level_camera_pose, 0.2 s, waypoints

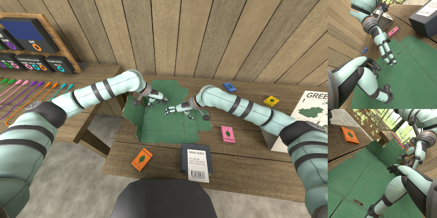R 81 486 318, -6 100 1, -98 -6 19, 81, tips 13 -31 89, 18 110 90, 4 110 91. L -29 450 362, 1 100 0, -97 1 -23, 28, tips 13 -11 90, 13 -68 91, 5 -37 63. Base. Head 0 44. Camera 557, 0 80 61, 100 0 0
R520622329494600501402494519081t500500500i500500500m500500500 L493612341501600500403501477028t500500500i500500500m500500500 B500500500 E500500

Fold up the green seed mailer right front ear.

R529622322490599501401490511081t499500499i500499500 L493613341500600500403500477028t500500499
